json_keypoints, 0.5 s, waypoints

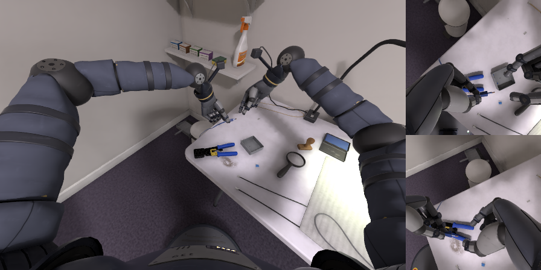R 578 -144 960, -52 42 -74, 84 9 -54, 18, tips 15 23 125, 15 67 126, 6 44 74, -10 40 66, -21 39 59. L 539 -77 936, -40 -70 -59, -64 -25 73, 0, tips 17 -41 124, 18 -54 126, 6 -45 62, -10 -43 56, -22 -42 51. Base. Head 2 50. Camera 128 3 1323, 65 3 -76, 4 -100 0
{"right": {"points": [640.1, -194.5, 1049.2, 561.8, -145.4, 970.4, 593.3, -142.1, 950.2], "thumb": [14.8, 22.5, 124.9], "index": [14.9, 66.5, 125.9], "middle": [6.3, 43.6, 74.1], "ring": [-10.0, 40.2, 66.3], "little": [-21.0, 38.9, 59.4]}, "left": {"points": [586.6, 7.1, 1007.2, 532.7, -79.8, 943.6, 545.4, -74.8, 929.1], "thumb": [16.6, -41.1, 124.5], "index": [17.8, -53.5, 125.7], "middle": [6.3, -45.5, 62.3], "ring": [-10.0, -43.1, 55.6], "little": [-21.8, -41.7, 51.2]}, "base": [0.0, 0.0, 0.000], "head": [0.041, 0.865]}

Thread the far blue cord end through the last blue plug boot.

{"right": {"points": [649.6, -181.8, 1020.6, 560.0, -126.5, 961.6, 577.7, -123.7, 943.0], "thumb": [15.3, 31.4, 123.3], "index": [15.8, 57.8, 125.1], "middle": [6.2, 43.9, 73.7], "ring": [-10.0, 40.2, 64.3], "little": [-21.0, 39.4, 59.6]}, "left": {"points": [586.6, 7.1, 1007.2, 532.6, -79.8, 943.7, 545.4, -74.7, 929.1], "thumb": [18.6, -50.3, 121.3], "index": [18.3, -43.2, 121.7], "middle": [6.3, -45.5, 62.2], "ring": [-10.2, -43.4, 55.4], "little": [-21.4, -41.7, 51.2]}, "base": [0.1, 0.0, 0.000]}
